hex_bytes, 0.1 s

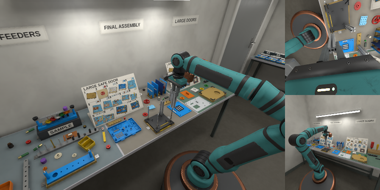R 213 500 755, 0 100 0, -56 0 83, 21. Base. Camera 771, 1 56 83, 100 -1 0

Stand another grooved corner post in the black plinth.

8007FF89D800800800FEF800800800
